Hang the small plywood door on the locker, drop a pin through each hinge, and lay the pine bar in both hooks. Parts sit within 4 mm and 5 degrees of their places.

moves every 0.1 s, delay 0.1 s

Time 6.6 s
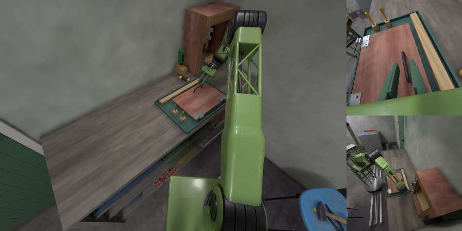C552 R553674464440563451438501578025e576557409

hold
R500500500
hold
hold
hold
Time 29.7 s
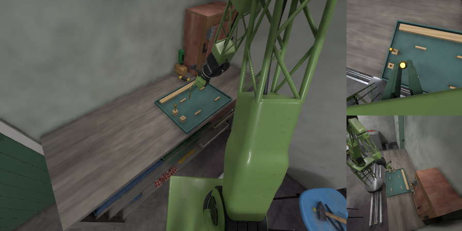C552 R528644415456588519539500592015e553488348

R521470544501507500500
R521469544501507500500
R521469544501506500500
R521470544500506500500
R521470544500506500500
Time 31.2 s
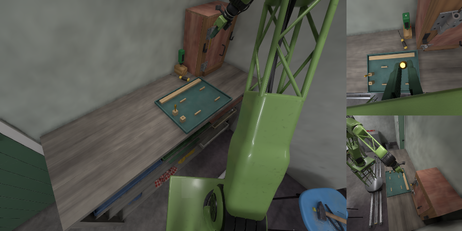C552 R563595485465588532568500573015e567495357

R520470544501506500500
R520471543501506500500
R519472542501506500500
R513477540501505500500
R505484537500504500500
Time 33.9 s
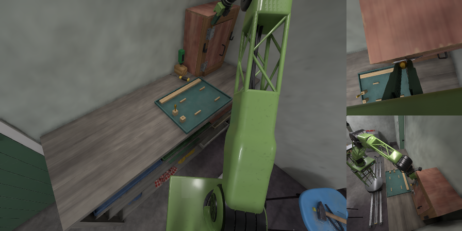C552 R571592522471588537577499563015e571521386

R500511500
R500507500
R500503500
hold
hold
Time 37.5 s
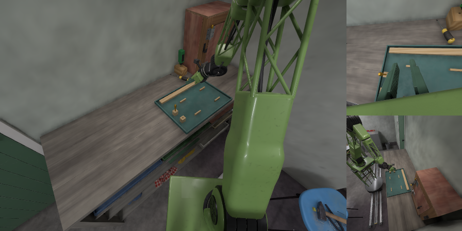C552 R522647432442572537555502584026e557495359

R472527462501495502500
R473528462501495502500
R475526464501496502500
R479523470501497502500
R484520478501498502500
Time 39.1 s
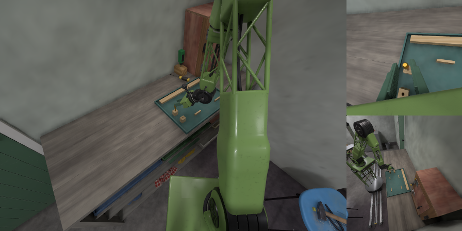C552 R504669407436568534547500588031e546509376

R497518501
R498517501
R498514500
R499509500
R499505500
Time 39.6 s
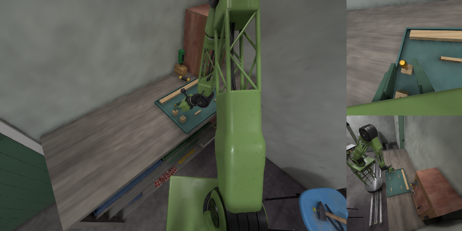C552 R503677407435568534547500588037e544518384

R500502500
hold
hold
R500500500500500500462
hold
hold
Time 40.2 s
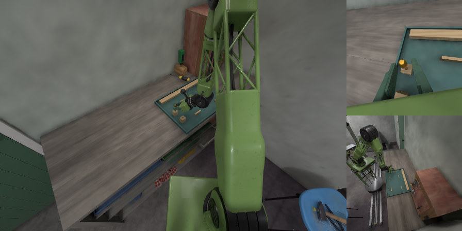C552 R503678407435568534547500588029e544519385

hold
hold
hold
hold
hold
R500492500
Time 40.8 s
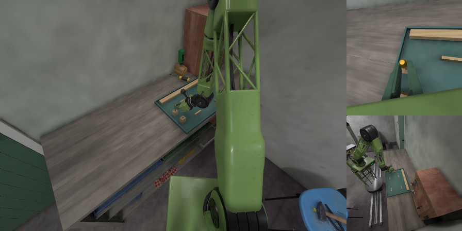C552 R503678407435568534547500588015e544519385

R500484500
R500475499
R500471500
R500472500
R500476500
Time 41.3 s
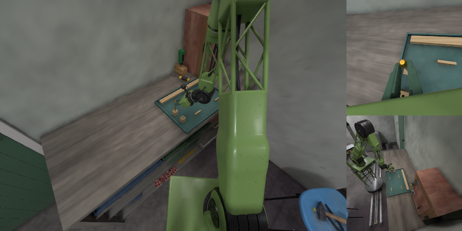C552 R503667407436568534547500588015e544510377

R500483501
R500489500
R500495500
hold
hold
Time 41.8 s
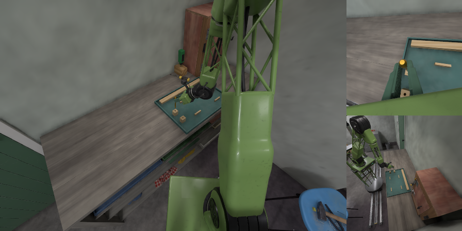C552 R503660407435568534547500588015e545503369

hold
R507498510500501500500
R515496522500502500500
R523495532500503500500
R526494539501504500500
R529493544501505500500
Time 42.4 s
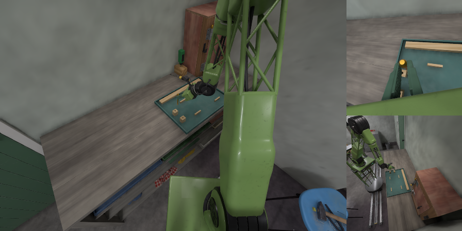C552 R509659415436568536549500587015e549503369

R531492545500506500500
R531492546500505500500
R531493545501505499500
R531493546501505499500
R530492546500506500500
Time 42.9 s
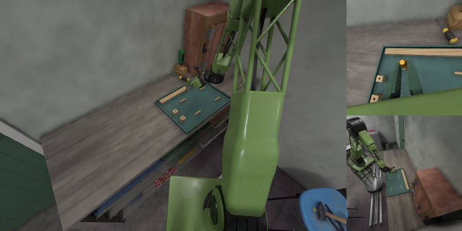C552 R525655439440568541557500582015e560505370

R531492546500506500500
R531493545501505500500
R531492545501505500500
R531493546501505500500
R530492545501505500500
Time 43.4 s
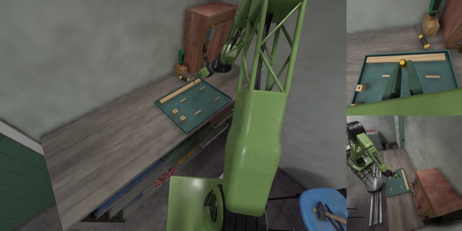C552 R542651464444568547564500577015e568509375

R531492545501506500500
R531493545500506500500
R531493546500505500500
R531492546501505500500
R530492545501505500500
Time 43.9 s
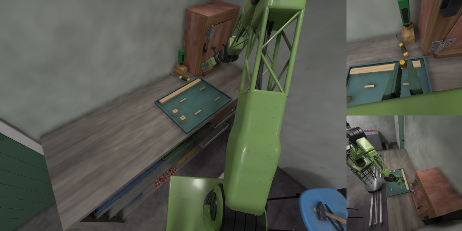C552 R559647488449569551571500571015e576517381

R528493544501505500500
R526494544501505500500
R518495541501504500500
R508496536500503500500
R497498530500502500500
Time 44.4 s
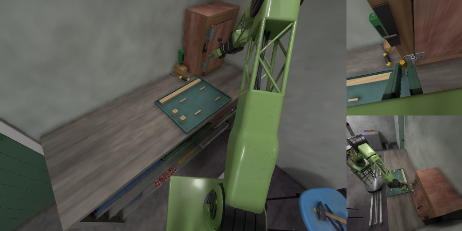C552 R573644511453568556576500565015e582527389

R491500523
R490500515
R493500510
hold
R499500502
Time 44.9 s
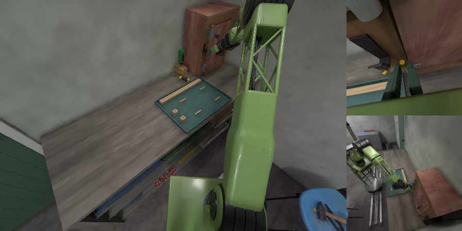C552 R571644522454568557577500563015e580534394

hold
R499500500
hold
hold
R500502500500500499500
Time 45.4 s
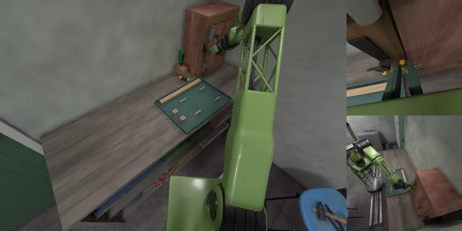C552 R570644523454568557577500563015e580534394

R499504500
R499507500
R499510500500500499500
R499514500
R499517500
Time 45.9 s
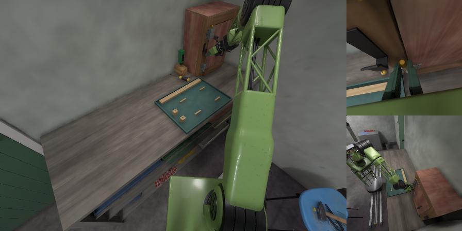C552 R570647523455569557577498564015e579535395

R500520500
R500522500
R500522500
R500522500
R500520500
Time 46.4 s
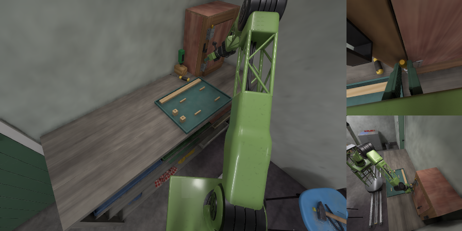C552 R570658523455569557577498563015e580541399

R500517500
R500510500
R500507500
hold
hold
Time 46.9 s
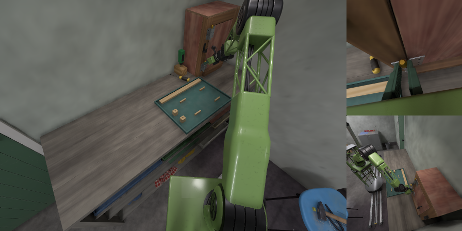C552 R570665523455569557577498563015e581545402

hold
R499500500500500500514
R499500500500500500512
hold
hold
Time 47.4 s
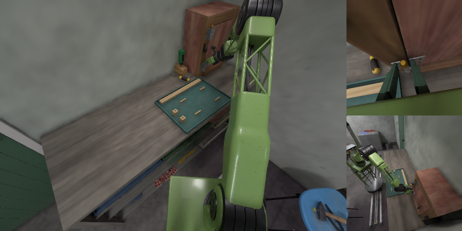C552 R570665523455569557577498563029e581545402

hold
hold
hold
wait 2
R505495494500500500517
R511490486
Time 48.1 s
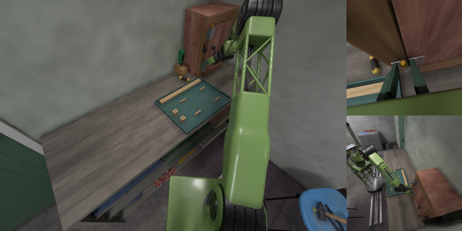C552 R570665523455569557577498563027e581545402

R514487478500499498500
R514489473500496496500
R510493468499493493500
R506497465498491490500
R498500466497489488500
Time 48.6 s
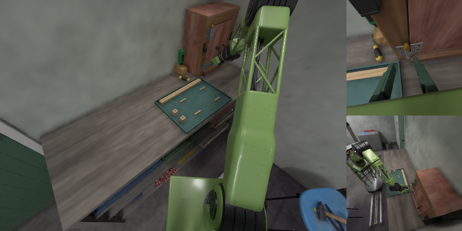C552 R576660509457573553572493569044e584535395

R493502468496487487500
R488504473496486486500
R483504478496486486500
R479505483496487486500
R477505487497487486500
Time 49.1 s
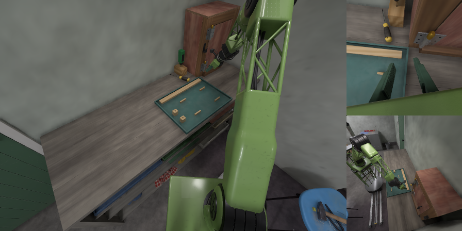C552 R570661494465585539551482584044e578526389

R476505489497487485500
R476505490498488485500
R476506491498488485500
R477507490498488485500
R478507489498488486500
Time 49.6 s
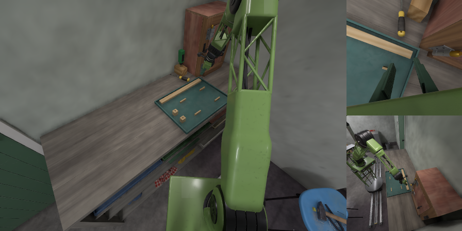C552 R558664489482594529524476594044e564523389

R480507488499487486500
R481506486498487486500
R481505485498487486500
R481503486498487486500
R480503486498487486500
